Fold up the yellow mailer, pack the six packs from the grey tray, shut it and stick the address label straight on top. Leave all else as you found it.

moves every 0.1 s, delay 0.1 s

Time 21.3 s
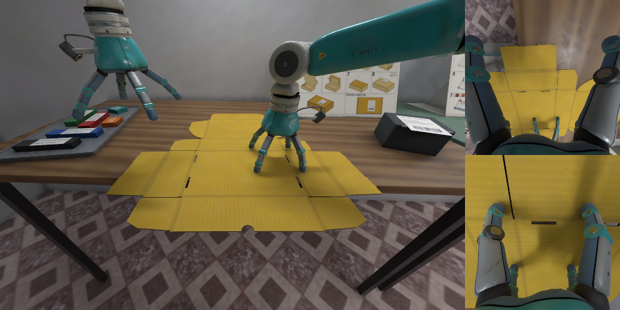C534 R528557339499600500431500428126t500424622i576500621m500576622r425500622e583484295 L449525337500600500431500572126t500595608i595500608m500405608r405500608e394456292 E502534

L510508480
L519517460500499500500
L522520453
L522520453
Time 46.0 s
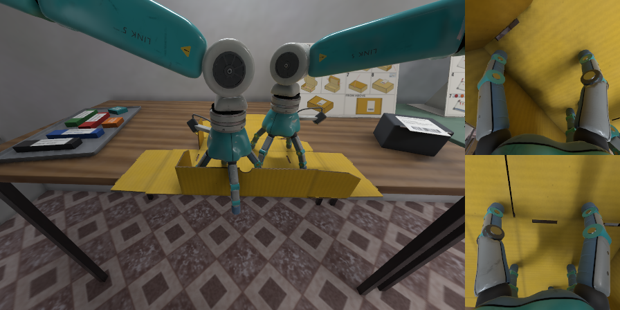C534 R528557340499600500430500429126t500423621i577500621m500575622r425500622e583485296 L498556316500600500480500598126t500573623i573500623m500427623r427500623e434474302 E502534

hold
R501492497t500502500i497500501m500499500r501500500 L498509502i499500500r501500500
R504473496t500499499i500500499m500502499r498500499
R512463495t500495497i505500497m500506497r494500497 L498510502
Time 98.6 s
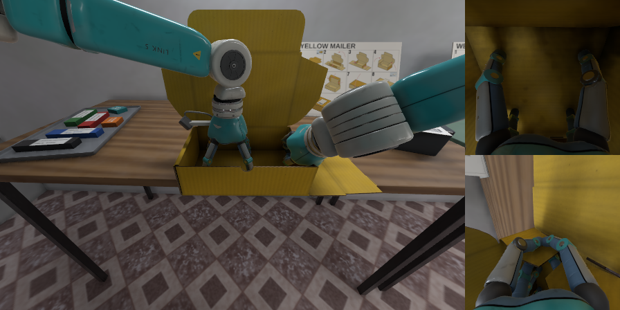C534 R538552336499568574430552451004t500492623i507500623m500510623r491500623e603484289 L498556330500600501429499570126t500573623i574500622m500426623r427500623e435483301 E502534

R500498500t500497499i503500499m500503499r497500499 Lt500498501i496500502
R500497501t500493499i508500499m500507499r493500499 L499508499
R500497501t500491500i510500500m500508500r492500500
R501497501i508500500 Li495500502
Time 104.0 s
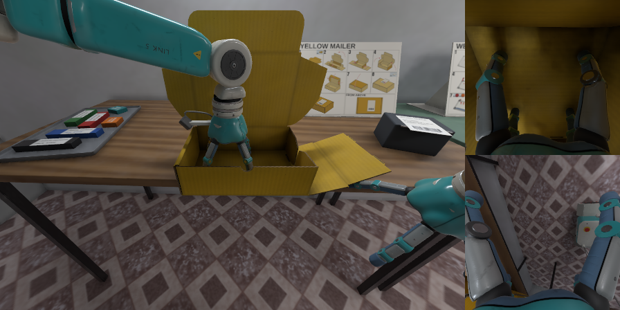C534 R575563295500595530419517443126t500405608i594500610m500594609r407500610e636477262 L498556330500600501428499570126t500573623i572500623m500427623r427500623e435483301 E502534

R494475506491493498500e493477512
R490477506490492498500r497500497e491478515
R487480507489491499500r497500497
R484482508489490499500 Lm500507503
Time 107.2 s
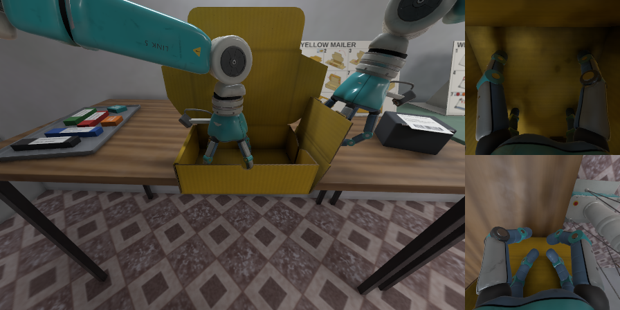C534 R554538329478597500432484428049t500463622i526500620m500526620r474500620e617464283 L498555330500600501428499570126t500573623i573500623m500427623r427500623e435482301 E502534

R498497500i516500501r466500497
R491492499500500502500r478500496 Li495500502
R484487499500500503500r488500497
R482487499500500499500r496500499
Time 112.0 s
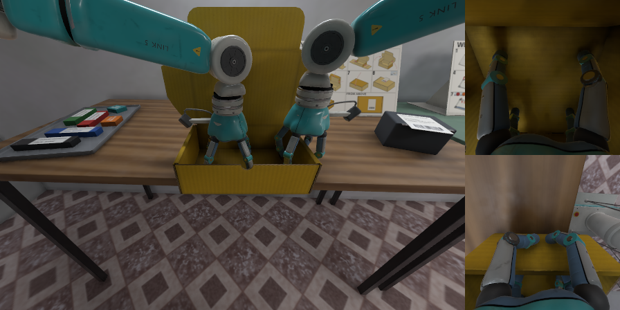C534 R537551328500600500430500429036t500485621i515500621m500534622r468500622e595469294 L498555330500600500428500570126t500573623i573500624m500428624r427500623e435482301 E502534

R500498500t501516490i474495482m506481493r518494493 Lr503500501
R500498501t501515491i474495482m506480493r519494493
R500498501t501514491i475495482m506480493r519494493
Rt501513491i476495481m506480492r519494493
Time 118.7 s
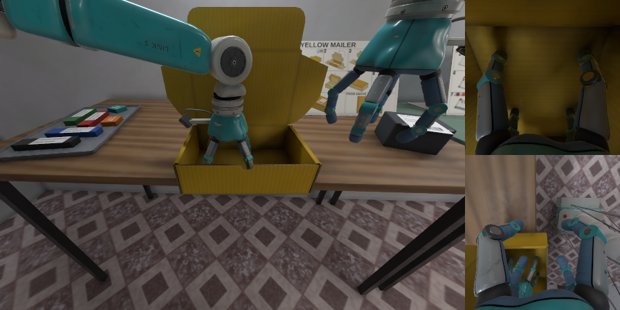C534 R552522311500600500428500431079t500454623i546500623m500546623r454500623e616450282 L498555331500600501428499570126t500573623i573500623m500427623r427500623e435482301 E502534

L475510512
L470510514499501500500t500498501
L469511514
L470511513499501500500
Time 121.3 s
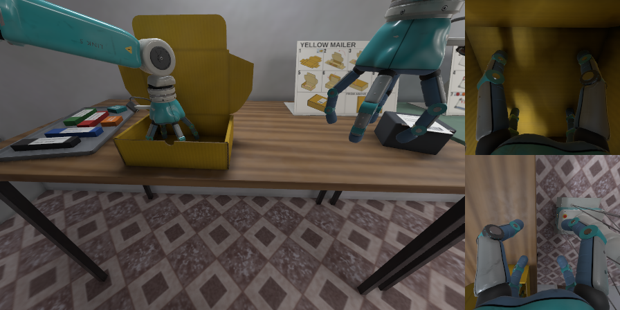C534 R552522311500600500428500431079t500454623i546500623m500546623r454500623e616450282 L458554352500600501433499574126t500571624i570500624m500430624r429500623e413480299 E502534

L500447498t500493499i490500499m500509499r510500499
L501453491t500494500i489500500m500511500r511500500
L501465482t500495500i489500500m500511500r511500500
L500476470t500494500i495500500m500509500r505500500
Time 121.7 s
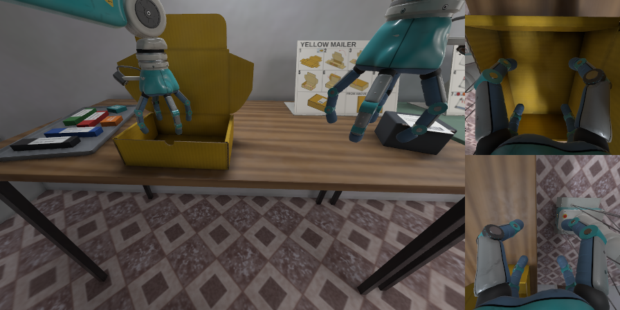C534 R552522311500600500428500431079t500454623i546500623m500546623r454500623e616450281 L458536350500600500433500574100t500558623i556500623m500444623r444500623e408470299 E502534

L500484458500499501500t500493500i496500500m500504500r505500500
L500490451t500492500i496500500m500503500r504500500
L500492450t500497500i490500499m500510499r510500499
L501492450t500484498i470500494m500531493r530500494
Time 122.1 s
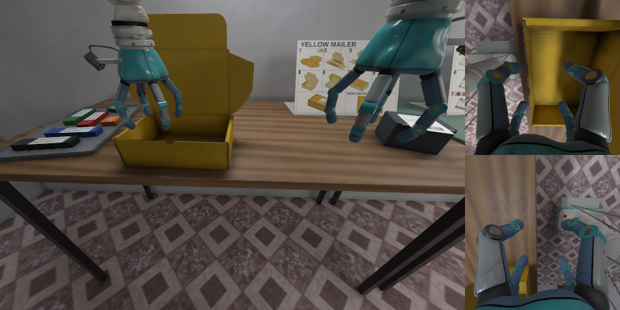C534 R552522311500600500428500431079t500454623i546500623m500546623r454500623e616450281 L458529333499600501432499573084t500550624i549500623m500452623r451500623e398464295 E502534

L501493450t500498500i499500500m500499500r501500500
L501493449499499500500m500492501r493500501
L500492450i515500502
L500492451e492492494
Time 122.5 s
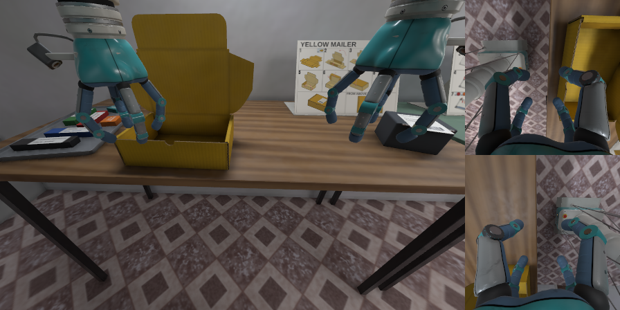C534 R552522311500600500428500431079t500454623i546500623m500546623r454500623e616450281 L459526311499600501432499573069t500544623i539500623m500462623r462500623e391462291 E502534

L501492450i503500500e495492496
L501494461499499500500e498495498
L500497481
L500498496499500500500
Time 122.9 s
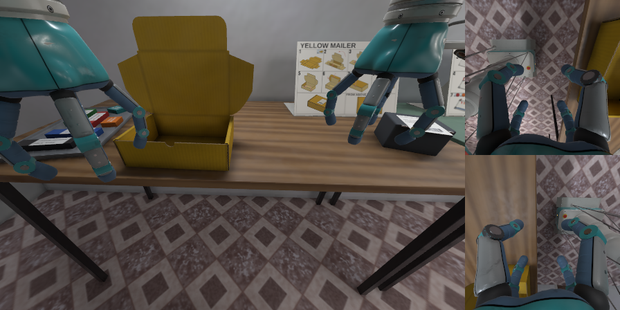C534 R552523311500600500428500431079t500454623i546500623m500546623r454500623e616450282 L459523291499600500431499572078t500546623i546500623m500454623r454500623e388459289 E502534

hold
hold
hold
hold
hold
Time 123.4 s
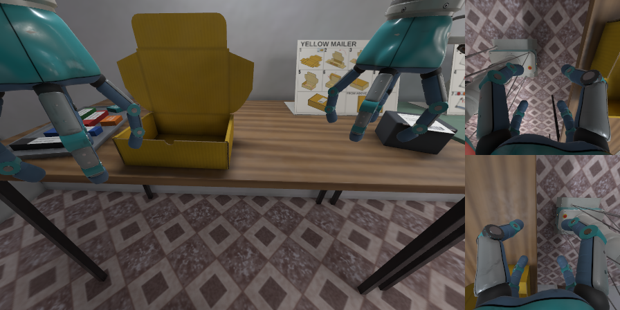C534 R552522311500600500428500431079t500454623i546500623m500546623r454500623e616449281 L459523290499600499431500572079t500546623i546500623m500454623r454500623e388458289 E502534

hold
L501499499 B499500503
B496500510
B493500522
R499498498 L499499497 B490500534
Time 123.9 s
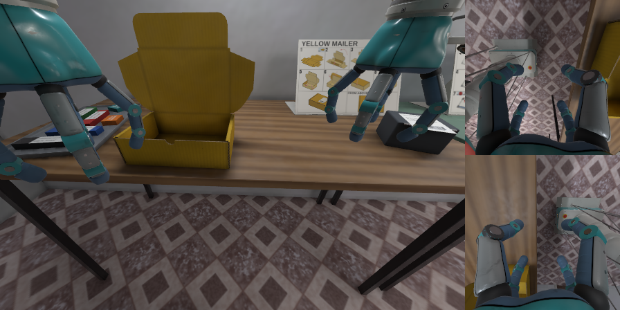C534 R552522311500600500428500431079t500454623i546500623m500546623r454500623e616449281 L459523290499600499431500572079t500546623i546500623m500454623r454500623e388458288 E502534

L499499498 B486501544
R499499500 L499499499 B482502554
B479503564
B478504575
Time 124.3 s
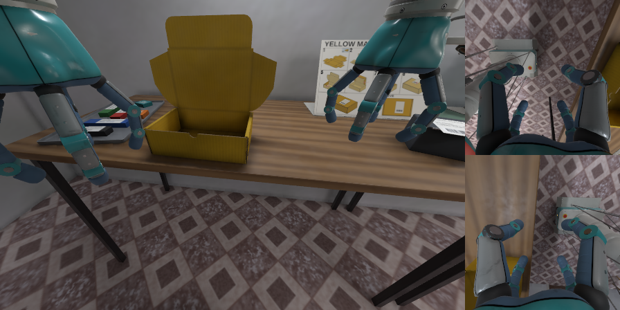C534 R552522311500600500428500431079t500454623i546500623m500546623r454500623e616450281 L459523290499600499431500572079t500546623i546500623m500454623r454500623e388458289 E502534

R499499500 B476505587
L499499500 B475506597
B475508602
L499499500 B475510603
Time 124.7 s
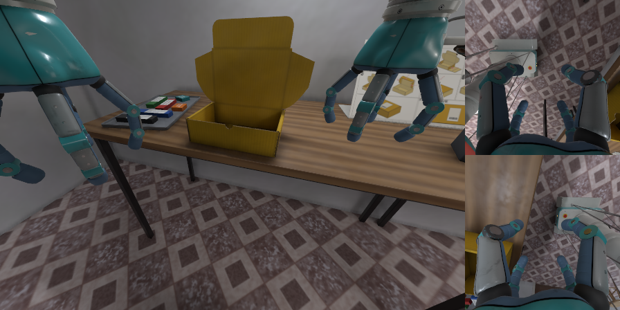C534 R552522311500600500428500431079t500454623i546500623m500546623r454500623e615450282 L459523290499600499431500572079t500546623i546500623m500454623r454500623e388458289 E502534

B476512601
B478514599
B480516594
B483518586
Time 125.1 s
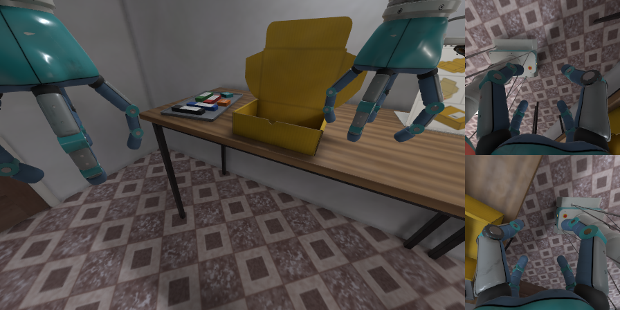C534 R552522311500600500428500431079t500454623i546500623m500546623r454500623e615450282 L459523290499600499431500572079t500546623i546500623m500454623r454500623e388458289 E502534

R500499500 B486519579
B489521570
R500499500 B492522559
B496523544
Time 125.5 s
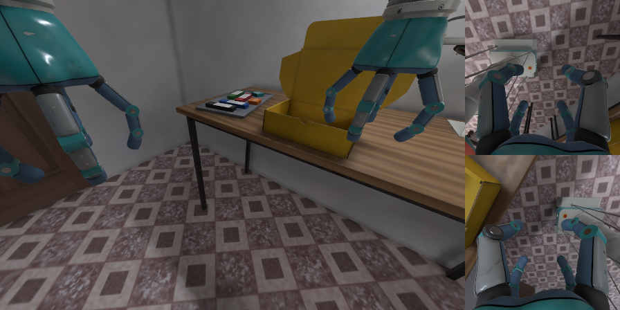C534 R552522311500600500428500431079t500454623i546500623m500546623r454500623e615450282 L459523290499600499431500572079t500546623i546500623m500454623r454500623e388458289 E502534

R501499500 L501499500 B500525526
R501499500 B508526510
B520527496
R500500501 L500500502 B533526481
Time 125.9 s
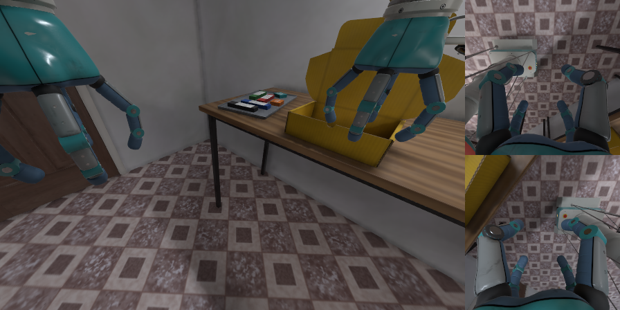C534 R552522311500600500428500431079t500454623i546500623m500546623r454500623e615450282 L459523290499600500431500572079t500546623i546500623m500454623r454500623e388458289 E502534

L502500504 B542525478
B550524478
R500498499 B558523477
B562522477
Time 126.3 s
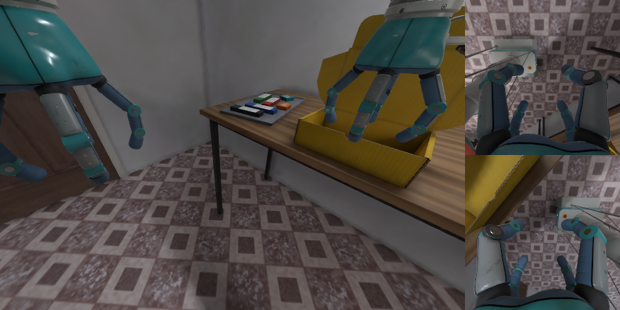C534 R552522311500600500428500431079t500454623i546500623m500546623r454500623e616450282 L459523290499600499431500572079t500546623i546500623m500454623r454500623e388458289 E502534

B563521477
B561520476
R500498498 B556519476
B549518476
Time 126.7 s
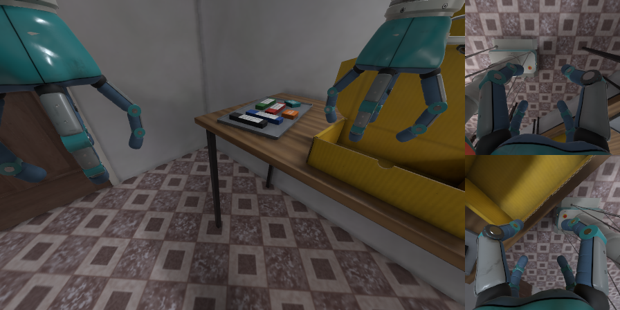C534 R552522311500600500428500431079t500454623i546500623m500546623r454500623e616449281 L459523290499600499431500572079t500546623i546500623m500454623r454500623e388458288 E502534

B541518476
B529517475
B516517475
B507517473
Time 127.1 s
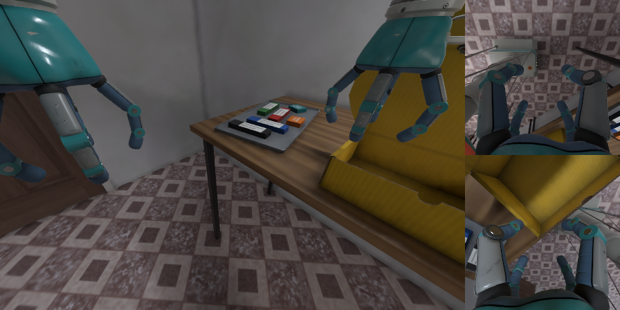C534 R552522311500600500428500431079t500454623i546500623m500546623r454500623e616449280 L459523290499600499431500572079t500546623i546500623m500454623r454500623e388458288 E502534

B503516474
B503515478
B504514473
B504514463
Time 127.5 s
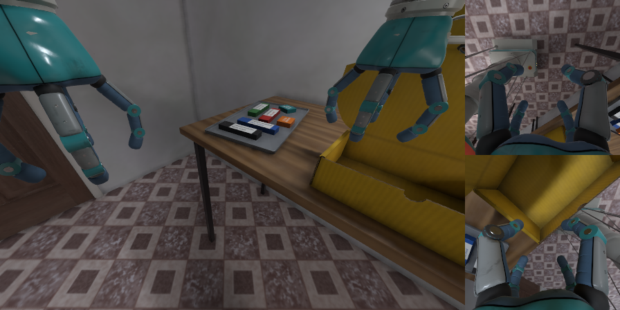C534 R552522311500600500428500431079t500454623i546500623m500546623r454500623e616449281 L459523290499600499431500572079t500546623i546500623m500454623r454500623e388458289 E502534

B505513456
R501499499 L501499499 B506511451
B508510442
R501499500 L501499500 B509508434
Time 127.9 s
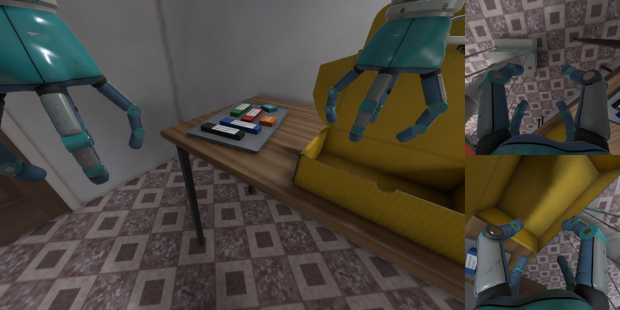C534 R552522311500600500428500431079t500454623i546500623m500546623r454500623e616450282 L459523290499600499431500572079t500546623i546500623m500454623r454500623e388458289 E502534

B510506427
B511504424
R500499500 B511502421
R501499499500501500500 L501499500 B512499417
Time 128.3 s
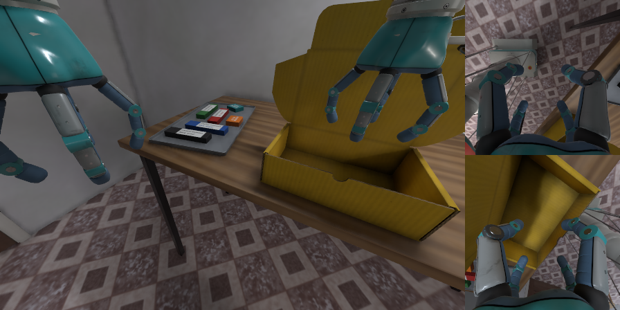C534 R552522311500600500428500431079t500454623i546500623m500546623r454500623e616450281 L459523290499600499431500572079t500546623i546500623m500454623r454500623e388458289 E502534

B514497417
B514494417
B514492417
B513488424
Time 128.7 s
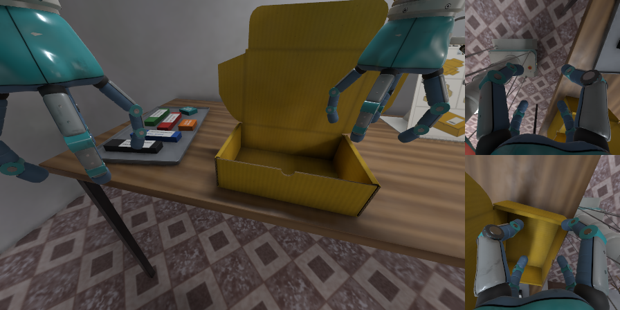C534 R553522311500600500427500432079t500454623i546500623m500546623r454500623e616450281 L459523290499600499431500572079t500546623i546500623m500454623r454500623e388458289 E502534

B513485434
B512482441
B512480444
B511477447
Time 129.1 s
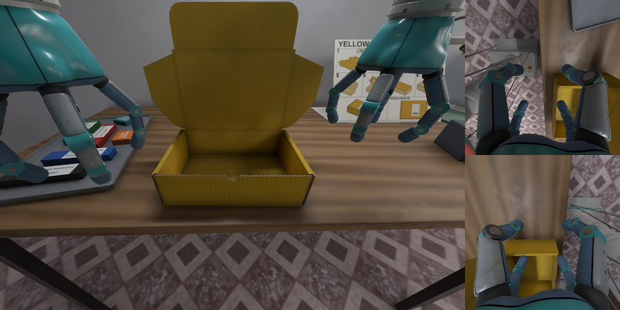C534 R553522311500600500427500432079t500454623i546500623m500546623r454500623e616450281 L459523290499600499431500572079t500546623i546500623m500454623r454500623e388458289 E502534

B510474452
R500499500 B509472456
B509469461
B510467465
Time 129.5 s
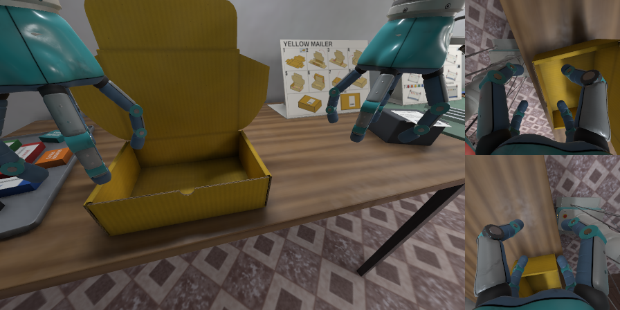C534 R553522311500600500427500432079t500454623i546500623m500546623r454500623e616450281 L459523290499600499431500572079t500546623i546500623m500454623r454500623e388458289 E502534

B511465471
B511464478
R499498500500499500500 B510462485
B508461494
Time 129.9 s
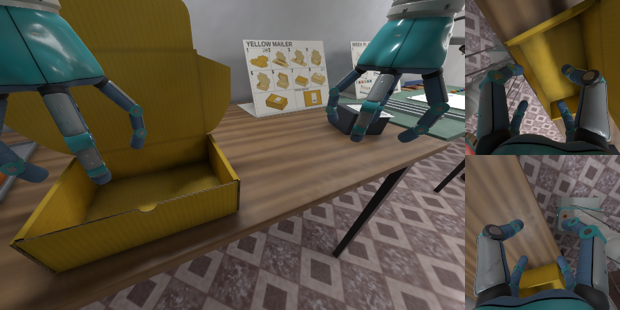C534 R553522311500600500427500432079t500454623i546500623m500546623r454500623e616450281 L459523290499600499431500572079t500546623i546500623m500454623r454500623e388458289 E502534

B507460501
L499498497 B506460502
L500498498 B504459506
R500499499
